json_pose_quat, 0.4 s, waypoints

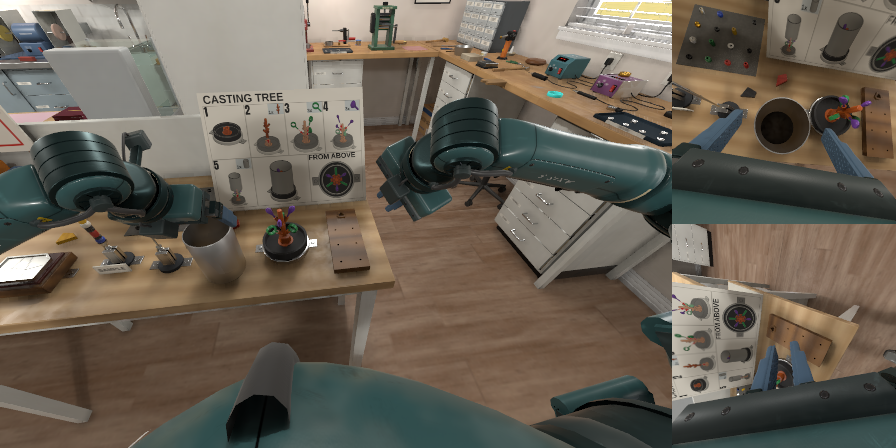R 442 -188 174, 57 5 -82, -75 -36 -55, 19. L 479 158 153, 54 -10 -84, -17 -99 1, 110. Base. Camera 109 -17 461, 70 -15 -70, -21 -98 0
{"right": {"position": [0.442, -0.188, 0.174], "rotation": [0.190, -0.792, 0.532, -0.232], "gripper": 0.019}, "left": {"position": [0.479, 0.158, 0.153], "rotation": [0.028, 0.955, -0.082, 0.283], "gripper": 0.110}, "base": [0.000, 0.000, 0.000]}

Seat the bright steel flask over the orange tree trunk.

{"left": {"position": [0.492, 0.155, 0.086], "rotation": [0.019, 0.955, -0.077, 0.285]}}
